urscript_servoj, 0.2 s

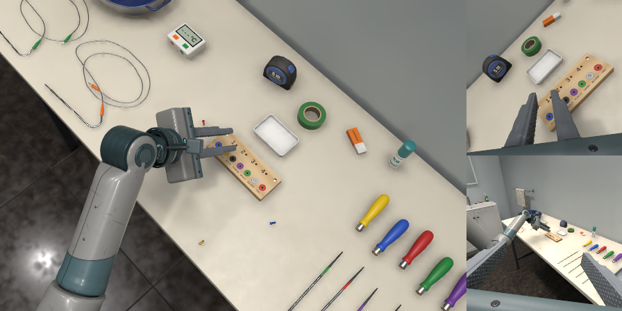R joints 47 23 -26 94 -71 83 -37, 596 -19 402, -18 95 -27, 97 13 -21, 128. L joints 17 9 68 96 17 -71 113, 477 754 66, 63 42 -65, 22 -90 -36, 24. Torso joints 827. Camera 440 331 934, 5 41 -91, 100 2 7
servoj([0.8286, 0.4042, -0.4495, 1.6409, -1.2429, 1.4512, -0.6410]) # right
rq_move(0) # right
servoj([0.2928, 0.1628, 1.1782, 1.6818, 0.2984, -1.2425, 1.9807]) # left
rq_move(208) # left
set_torso([0.827])

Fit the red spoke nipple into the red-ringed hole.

servoj([0.2217, 0.3606, 0.9875, 1.6089, 0.2624, -1.4584, 1.7750]) # left
